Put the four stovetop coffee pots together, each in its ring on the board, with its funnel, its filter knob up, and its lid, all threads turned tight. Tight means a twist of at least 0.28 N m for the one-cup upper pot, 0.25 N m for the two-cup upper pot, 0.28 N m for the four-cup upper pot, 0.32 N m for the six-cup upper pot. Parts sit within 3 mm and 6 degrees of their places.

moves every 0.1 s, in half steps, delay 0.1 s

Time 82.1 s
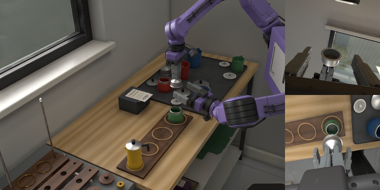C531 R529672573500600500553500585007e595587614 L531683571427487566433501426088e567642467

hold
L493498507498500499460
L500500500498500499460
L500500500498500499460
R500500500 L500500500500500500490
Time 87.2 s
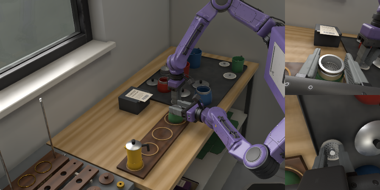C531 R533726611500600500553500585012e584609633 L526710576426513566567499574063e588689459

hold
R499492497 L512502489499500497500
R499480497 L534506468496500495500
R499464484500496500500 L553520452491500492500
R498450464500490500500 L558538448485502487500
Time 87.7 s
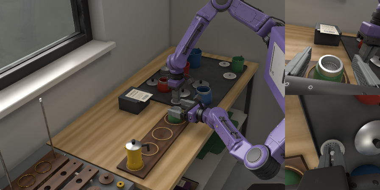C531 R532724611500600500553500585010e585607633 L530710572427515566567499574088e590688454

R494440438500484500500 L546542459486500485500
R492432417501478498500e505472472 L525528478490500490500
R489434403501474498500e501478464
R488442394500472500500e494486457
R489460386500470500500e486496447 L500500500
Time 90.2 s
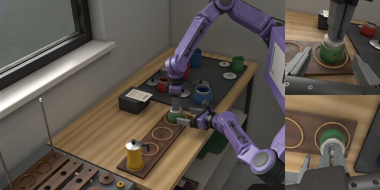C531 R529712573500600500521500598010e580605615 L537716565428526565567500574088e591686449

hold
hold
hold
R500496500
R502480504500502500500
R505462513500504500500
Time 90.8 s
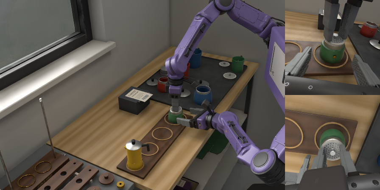C531 R529711574500600500522500598031e581604615 L537717565428526565567500574088e591686449

R515458542500510500500e528468537
R527462574500518500540e539464556
R539470602500526500540e550462571
R548476621500532500539
R558478627501534498500
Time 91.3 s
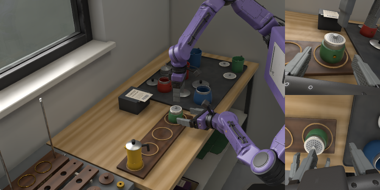C531 R535702591499600500536500593085e591596627 L537717565428526565567500574088e591686449

R564480629501534498500
R569480625501534498500e584470572
R573480623501534498500e590476570
R577482621501534498500e596480562
R579484618501534498500e600482549
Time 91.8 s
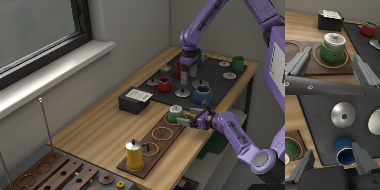C531 R551698620499600500560501580085e611589644 L537717566428526565567500574088e591686449

R578486605501532498500e593486538
R576492591499528497500e569466492
R576496587501526496500e530434414
R581496595502528497500e502426370
R586494604504532501500e495444380
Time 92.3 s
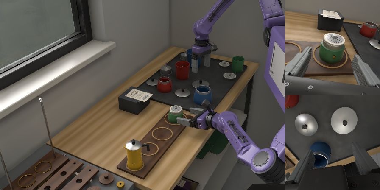C531 R569696642501600498577500564085e625579636 L537717566428526565567500574088e591686449

R594496606503532502500e499470424
R603504605502532501500e502486462
R608510601501532498500e501496488
R609514595501530498500e493502503
R611516589501530498500e483508510
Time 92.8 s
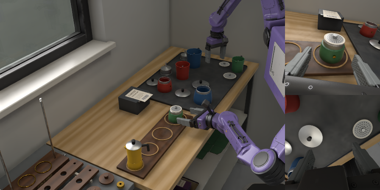C531 R593697666499600499591501542085e626575628 L537716566428526565567500574088e591686449

R613520586501530498500e476514520
R615524584502530497500e471520531
R617526583502528497500e470528543
R617528581501528498500e471536553
R603526569501524498500e475536553
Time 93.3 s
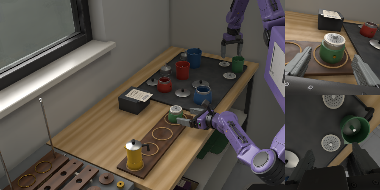C531 R616702683499600500598501522085e622578633 L537716565428526565567500574088e591686449

R565516540e483526535
R527508517
hold
hold
hold
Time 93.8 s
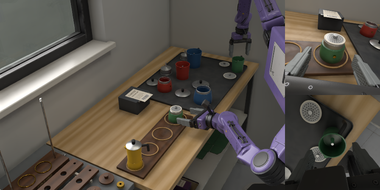C531 R627704690500600500599500514085e619583640 L537717565428526565567500574088e591686449

hold
hold
R500500500
hold
hold
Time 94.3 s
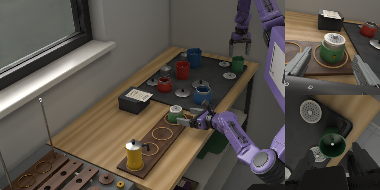C531 R627704690500600500599500514085e619583640 L537716565428526565567500574088e591686449

R500520500e491512513
R500538500e485522526
R500550500e488528535
R499548502
R500536500
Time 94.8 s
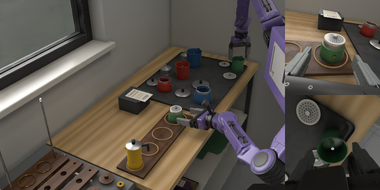C531 R627711691500600500599500514085e617586644 L537716565428526565567500574088e591686449

R500520500
hold
R498500499500502500460
R501500498500502500460
R500500500500500500460
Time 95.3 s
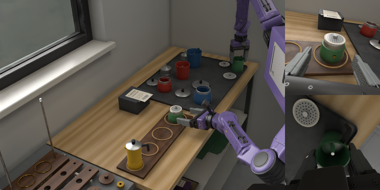C531 R627715691500600500599500513069e617589648 L537716565428526565567500574088e591686449

R500500500500500500490
R500498500500500500490
R497486498500498500490
R488470492500490500500
R465458476500474500500
R441456459500456500500
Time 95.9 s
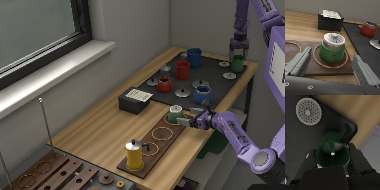C531 R625711689500600500598500520069e616586643 L537716566428526565567500574088e591686449

R414458441500436500500
R397462431500422500500
R391466422500414500500
R390468417500412500500
R391468415499410502500
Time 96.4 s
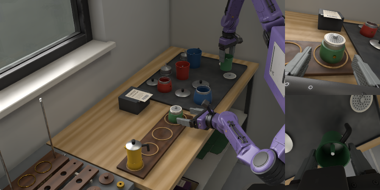C531 R604703675501600501574499567069e613580629 L537717566428526565567500574088e591686449

R392468413497408501500
R396468408497406501500e503488443
R397468407499404502500
R401470405499404502500
R402470403499404502500
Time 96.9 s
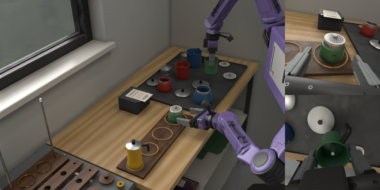C531 R578696652501600500501500600069e614576613 L537717565428526565567500574088e591686449

R406474401499404502500
R410476399499404502500
R414482396499404502500
R417484394499404502500
R421488392497402501500e477512494
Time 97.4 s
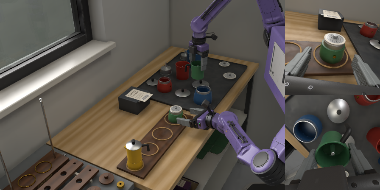C531 R559691631500600501436500577069e613575609 L537716565428526565567500574088e591686449

R424490392497404501500e470514494
R428494390497404501500
R432496387499404502500
R438500386499402502500
R440502386499404502500
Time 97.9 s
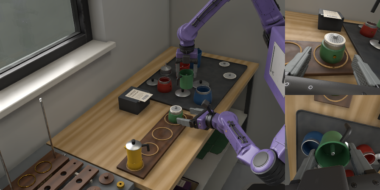C531 R543690606501600501400501510069e606579608 L537717565428526565567500574088e591686449

R444504384497404501500
R448506382497406501500
R454512388497410501500
R463518399499420502500
R475514434498448503500
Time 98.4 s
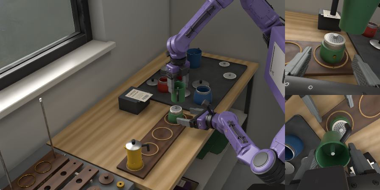C531 R531692580501600501421501438069e595587605 L537717565428526565567500574088e591686449

R489506470498476503500
hold
R502498501
hold
hold
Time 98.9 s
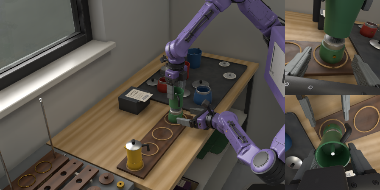C531 R529694574499600500432500426069e591590603 L537716566428526565567500574088e591686449

hold
R500498500
R500498500
hold
hold
R501514498 L481506516
